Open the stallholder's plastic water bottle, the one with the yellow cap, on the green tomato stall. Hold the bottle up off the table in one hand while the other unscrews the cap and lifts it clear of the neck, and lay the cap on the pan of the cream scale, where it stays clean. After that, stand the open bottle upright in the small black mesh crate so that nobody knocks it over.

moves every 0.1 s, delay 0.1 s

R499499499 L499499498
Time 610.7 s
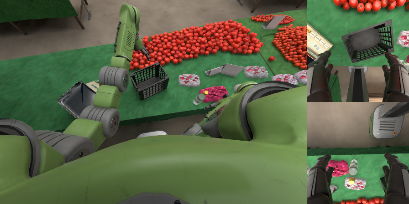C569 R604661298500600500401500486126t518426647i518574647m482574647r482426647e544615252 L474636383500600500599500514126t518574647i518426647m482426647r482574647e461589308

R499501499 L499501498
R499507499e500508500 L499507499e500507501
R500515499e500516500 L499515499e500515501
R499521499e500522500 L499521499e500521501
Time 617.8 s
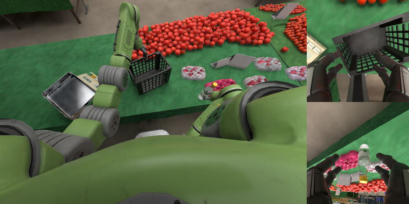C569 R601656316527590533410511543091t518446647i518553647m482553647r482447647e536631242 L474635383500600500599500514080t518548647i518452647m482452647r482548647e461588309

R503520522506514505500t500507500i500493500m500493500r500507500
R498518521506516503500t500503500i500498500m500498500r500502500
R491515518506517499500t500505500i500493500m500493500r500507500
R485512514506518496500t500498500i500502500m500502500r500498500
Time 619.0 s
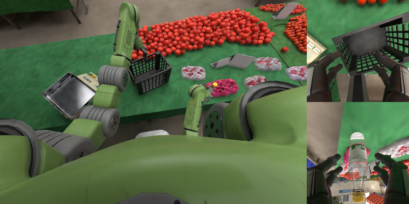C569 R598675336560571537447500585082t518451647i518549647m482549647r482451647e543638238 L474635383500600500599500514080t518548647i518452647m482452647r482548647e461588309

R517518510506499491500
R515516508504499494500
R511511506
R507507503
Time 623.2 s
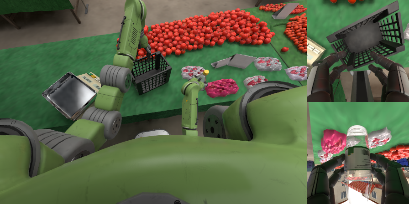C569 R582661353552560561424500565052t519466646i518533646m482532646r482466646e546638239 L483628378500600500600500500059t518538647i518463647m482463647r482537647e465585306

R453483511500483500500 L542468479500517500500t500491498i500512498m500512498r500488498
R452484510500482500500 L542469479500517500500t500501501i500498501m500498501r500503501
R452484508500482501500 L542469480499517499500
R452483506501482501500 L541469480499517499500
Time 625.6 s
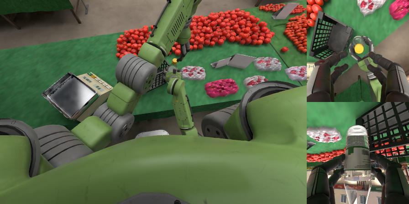C569 R532646360507560579400500509052t519466646i518533646m482532646r482466646e550637242 L529604357500600500580500440048t518532647i518468647m482468647r482532647e487565296

R499499498 L499517495502500500500t500497499i500504499m500504499r500497499
L499518495502500499500t500501501i500497501m500497501r500502501
L499520496502500499500
L499518497e498515495
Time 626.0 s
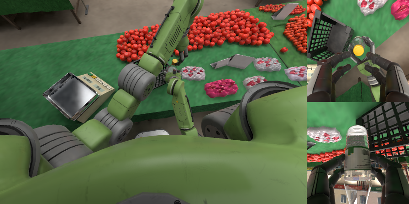C569 R532647360507560579400500509052t519466646i518533646m482532646r482466646e550636242 L529612356501600503580501440039t518528646i518473646m482473646r482527646e487572294

L499514498501500500500e498508497
L499509498
L500505498
L499502499
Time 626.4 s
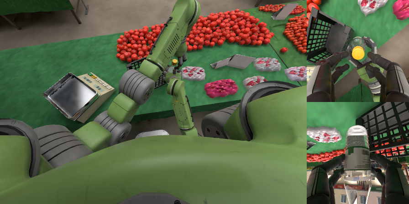C569 R532647360507560580400500509052t519466646i518533646m482532646r482466646e550636241 L529617356501600504580502440043t518530647i518470647m482470647r482529646e486577292

hold
hold
Lt500497500i500503500m500503500r500497500
Lt500492500i500509500m500509500r500492500
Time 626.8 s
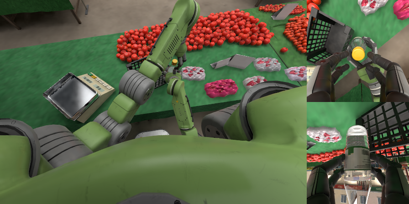C569 R532647360507560579400500509052t519466646i518533646m482532646r482466646e550636241 L529618356501600504580502440043t518530647i518470647m482470647r482529646e486578292

Lt500488500i500512500m500512500r500488500
Lt500497499i500505499m500505499r500495499
Lt500486495i500520493m500520493r500480493
Lt500474488i500536481m500534482r500466482
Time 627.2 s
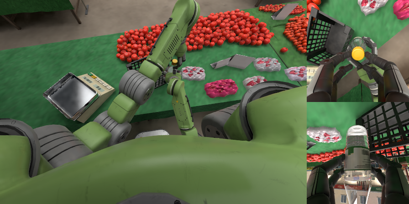C569 R532647360507560579400500509052t519466646i518533646m482532646r482466646e550636242 L529618356501600504580502440029t518523647i518478647m482480646r482520646e486578292

Lt500466482i500545471m500542472r500458473
Lm500529480r500472481
Lt500467483i500544473m500526483r500474484
Li500544474m500526484
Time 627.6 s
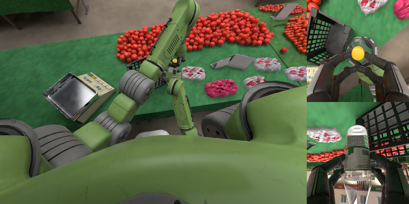C569 R532647360507560579400500509052t519466646i518533646m482532646r482466646e550636242 L529618356501600504580502440024t518520645i518480646m482495640r482505639e486578292

Li500545473m500527483
hold
Lt500469484i500543474m500526483r500475484
Lt500470485i500542476m500525484r500476485
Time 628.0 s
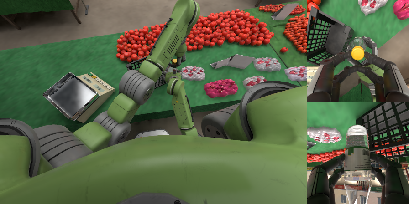C569 R532647360508560579400500510052t519466646i518533646m482532646r482466646e550636242 L529618356501600504580502440024t519519645i518480646m482495641r482505640e486578292

L499497499
Lt500471486i500541477m500524485r500477486
hold
hold
L500498498500492499500i500541478m500523486r500478487
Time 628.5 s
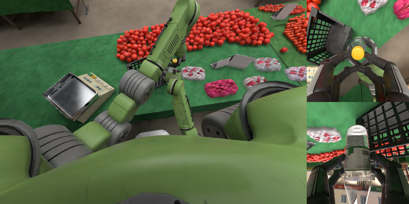C569 R532647360508560579400500509052t519466646i518533646m482532646r482466646e550636242 L529618356501600504580502440024t519520646i518480646m482495641r482505641e486578293

L502498497500483499500t500472487i500540478
L503498497500474499500t500474488i500537481m500520489r500481489
L504498497500467498500i500538480m500521488r500480488
L505497497500458498500t501473487i500539478m500522486r500479487e504503502
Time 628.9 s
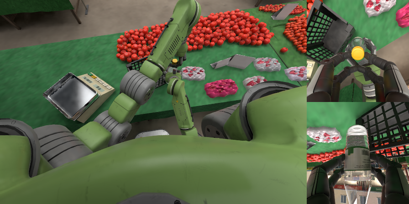C569 R532647360507561579400500509052t519466646i518533646m482532646r482466646e550636242 L530618355501600504591501458024t518519646i518480646m482495641r482505641e487579293

Ri501451476m501452476r501550476 L506497498500451498500i500539479m500522487r500479488e504499502
L507498500500448498500m500521487e505498502
Ri501451476m501452476r501550477 L506498501500447498500e505497503
Ri501451476m501452476r501550476e500499500 L506497502500447498500e505500505
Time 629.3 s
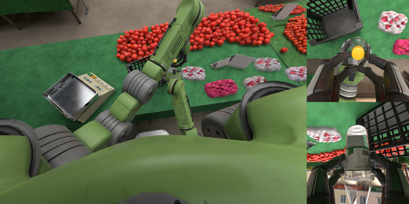C569 R532647360507561579400501509052t519466646i518533646m482532646r482466646e550636242 L533618355501600504598498522024t518520646i518480646m482495641r482505641e489579294

Ri501451476m501452476r501550477 L505497503500447497500t500474488i500538480m500520488r500480488e505500505
Ri501451476m501452476r501550477 L504498505500448497500e504500506
Ri501451476m501452476r501550477e500502500 L502498506500448498500e504499507
Ri501450476m501452476r501550477e500500500 L500497506500448498500i500537481r500481489e504501508
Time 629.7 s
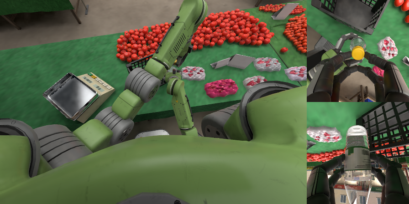C569 R532646360508560579400501509052t519466646i518533646m482532646r482466646e550636242 L536617357501600504556496583024t518520646i518480646m482495641r482505641e491578296

Ri501450476m501452476r501550477e500498499 L499497507500447498500e503501507
Ri501450476m501452476r501549477e500498499 L498498507500447498500e502501507
Ri501450476m501452476r501549477e500498500 L497498506500448498500e501501507
Ri501450476m501452476r501549477 L495498506500448498500e500499505
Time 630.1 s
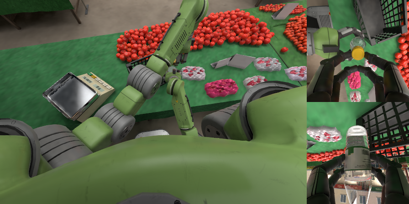C569 R532646360508560580400501509052t519466646i518533646m482532646r482466646e550635242 L536616360501600504484497599024t518520646i518480646m482495641r482505641e492578298

Ri501450476m501452476r501549477e499498500 L494498505500448498500e499501505
Ri501450476m501452476r501549477 L493498504500448498500t501475489i500536481m500519489e498501504
Ri501450476m501452476r501550477 L492498503500448498500e496500503
Ri501451476m501452476r501550477 L491498501499448497500e495499502
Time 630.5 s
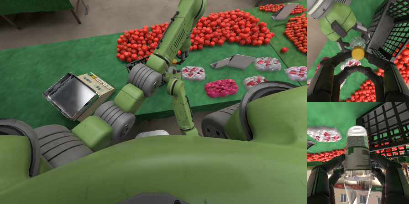C569 R532646360508560580400501509052t519466646i518533646m482532646r482466646e551635241 L535617363501600504422498562024t518520646i518480646m482495641r482505641e492579300

R500499499500500500500i501451476m501452477r501550477 L490498500499447497500e495498500
Ri501451476m501452477r501550477e500498500 L491499498499447498500e495498499
Ri501450476m501452477r501550477e498507504 L491498497500448498500t500475489i500536482r500482490e495499498
Ri501450476m501452477r501550477 L492499495499448498500e495500497
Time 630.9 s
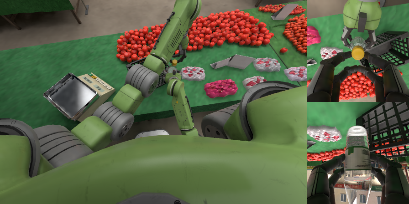C569 R532647360508559580400501509052t519466646i518533646m482532646r482466646e551635240 L531618364501600504400502491024t519520646i518480646m482495641r482505641e490580300

Ri501451476m501452477r501550477 L492498494499448498500e495500498
Ri501451476m501452477r501550477e499500503 L493497493499448497500t500476489i500535482m500518490r500483490e495497495
Ri501451476m501452477r501550477 L494499492500448497500i500535483e495499495
Ri501451476m501452477r501550477 L495498491500448498500m500517490e497500495
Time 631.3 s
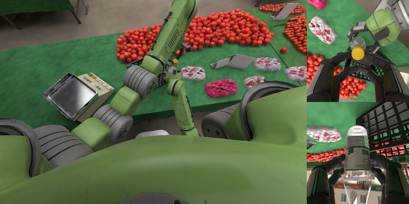C569 R532646360507560580400500509052t519466646i518533646m482532646r482466646e550636241 L528617362501600504433504426024t518520646i518480646m482495641r482505641e488579298

Ri501451476m502452477r502550477 L497498491499449498500e499503496
Ri502450476m502452477r502550477 L498500491499456498500
Ri502451476m502452476r502550476 L499499493499466498500
Ri502451476m502452476r502550476 L499498496500480499500
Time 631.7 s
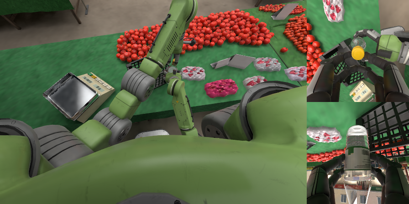C569 R532647360507560580400500509052t519466646i518533646m482532646r482466646e550636241 L527616360501600504497504400024t518520646i518480646m482495641r482505641e487581296

Ri502451476m502452476r502550476 L499497498
Ri502451476m502452476r502550476 L499493498t500479491i500531485m500514492r500486493
Ri502450476m502452476r502550476 L499488497t500485495i500522492m500506498r500495498
Ri502450476m502452477r502550477 L499484497t500489497i500517495m500501500r500500501
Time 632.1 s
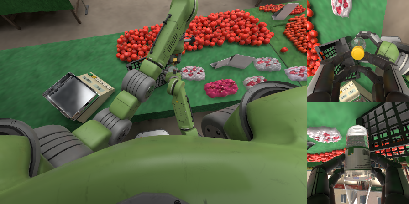C569 R532647360507560580400500509052t519466646i518533646m482532646r482466646e550636241 L527615359501600505515504401024t518520646i518480646m482495641r482505641e487581296

R499498498i502450476m502452477r502550477 L499483498
Ri502451475m502452476r502550476 L499485498i500517494r500499499
Ri502451476m502452476r502550476 L499489498i500516494m500501499r500499499
Ri502451476m502452476r502550476 Lt500489497i500515495r500500499
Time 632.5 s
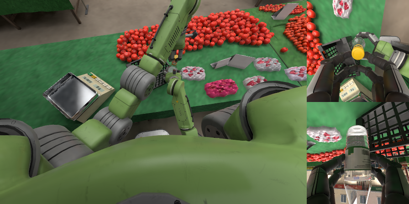C569 R532647360508560580400500509052t519466646i518533646m482532646r482466646e550636241 L527609358501600505514504401025t518521647i518479647m482493642r482507643e487576296

Rt499535487i502450476m502452477r502550477 L499497499t500490496m500499500
Ri502450476m502452477r502550477 Li500514495r500501500
Ri502451475m502452476r502550476 L499498498t500490496
Ri502451475m502452476r502550476
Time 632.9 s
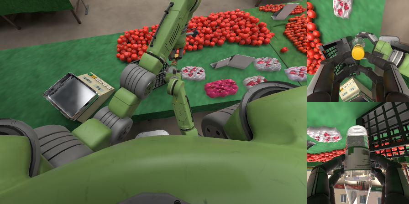C569 R532647360508560580400500509052t518466646i518533646m482532646r482466646e550636241 L527608358501600504514504401025t518521647i518479647m482493642r482508642e487575296

Ri502451476m502452477r502550477 Lt500488496i500516494m500502499r500498499
Ri502451476m502452477r502550477 Li500517494m500503499r500497499
Ri502451476m502452477r502550477
Ri502451476m502452476r502550476
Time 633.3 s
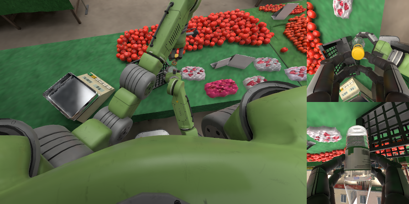C569 R532647360508560580400500509052t518466646i518533646m482532646r482466646e550636241 L527608358501600504514504401025t518521647i518479647m482493642r482507642e487575296

Ri502451476m502452476r502550476 L498500498
Ri502451476m502452477r502550477
Ri502451476m502452477r502550477
Ri502451476m502452477r502550477
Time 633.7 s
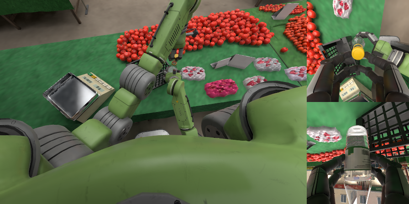C569 R532647360508560580400500509052t518466646i518533646m482532646r482466646e550636241 L527608358501600504514504401025t518521647i518479647m482493642r482507642e487575296

Ri502451476m502452476r502550476
Ri502451476m502452476r502550476 L496500499
Ri502451476m502452477r502550477 L490501501
Ri502451476m502452477r502550477 L479504503
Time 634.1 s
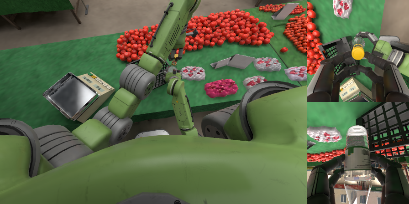C569 R532647360508560580400500509052t518466646i518533646m482532646r482466646e550636241 L527608358501600504514504401025t518521647i518479647m482493642r482507642e487575296

Ri502451476m502452477r502550477e500500502 L466507505e481503499
Ri502451476m502452476r502550476 L456510508499500500500e475504499
Ri502451476m502452476r502550477 L449511509e473507501
R499495499i502451476m502452477r502550477 L446512509i500516494m500501499r500499500e473510501
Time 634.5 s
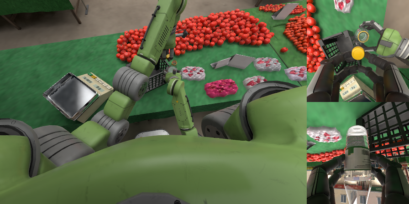C569 R532647360508560580400500509052t518466646i518533646m482532646r482466646e550636241 L515611361501600504514504401025t518521647i518479647m482493642r482507642e479577296

R499489499i502451476m502452477r502550477e499500502 L445512508e473509498
R499478498i502451476m502452477r502550477e497500509 L445512506t500486495i500519493m500504498r500496498e473508497
R499466499i502451476m502452476r502550477 L445513503t500489497i500516495m500501500r500499500
R496461502500503500500i502451476m502452476r502550477 L444513501499500501500t500489496
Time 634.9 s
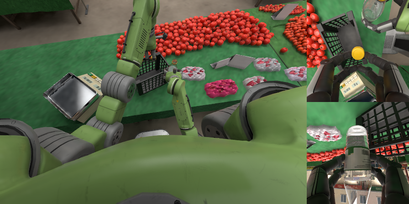C569 R532643360508560580400500509052t518466646i518533646m482532646r482466646e550636242 L493617365501600504514503401025t518521647i518479647m482493642r482507642e468582294

R492463507500506500500i502451476m502452477r502550477 L444513500t500487495i500518493m500503499r500498499
R487473514499510500500i502451476m502452477r502550477 L444514498t500489496i500516494m500501499r500499499
R481483521499514501500i502451476m502452477r502550477 L444514497t500487495i500519493m500504498r500496498
R476491526499517501500i502451476m502452476r502550477 L445514495t500488496i500517494m500502499r500498499
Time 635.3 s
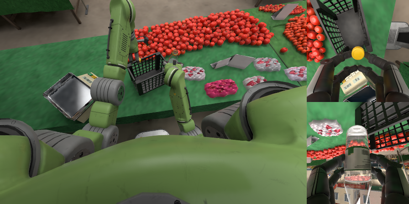C569 R530629363514560579401500517052t518466646i518533646m482532646r482466646e546634255 L470622366501600503514503401025t518520647i518479647m482493642r482507642e457586293

R474495528499519501500i502451476m502452476r502550477 L445514493t500489496i500516494m500501500r500499500
R474497528499519501500i502451476m502452477r502550477 L445514491499500501500t500488496i500518494m500502500r500498500
R474497528499519502500i502451476m502452477r502550477 L446514489t500489496i500516494m500501500r500499500
R474497529499519502500i502451476m502452477r502550477 L447514488t500488496i500517494m500502499r500497499
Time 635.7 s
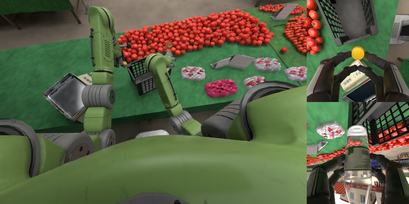C569 R521628375533562571409500542052t518466646i518533646m482532646r482466646e534630274 L447629364501600503514502401025t518520647i518479647m482493642r482507642e448591289

R475497529499519501500i502451476m502452476r502550477e479486527 L447514487t500489497i500515495m500501500r500499500e480496490
R476497528499518501500i502451476m502452476r502550477 L448514485
R478497526498517501500i501451476m502452477r502550477 L449513484t500488496i500516494m500501499r500498499
R482496521499514501500i501451476m501452477r502550477 L449514482499500501500t500490496i500514495m500500499r500500499
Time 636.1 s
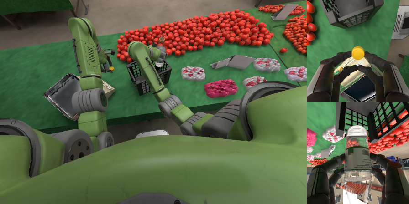C569 R511629387550564559424499565052t518466646i518533646m482532646r482466646e520620292 L425636359501600502514502401025t518521647i518479647m482493643r482507643e440592284

R488498513500509501500i501451476m501452477r501550477 L449514481i500513496m500499500r500501500
R494498507500505501500i501451476m501452476r501550477 L450513479i500514495r500501500
Ri501451476m501452476r501550477e496495506 L451513477e481503494
Ri501451476m501452476r501550477 L452513476t500487495i500519493m500504498r500496498
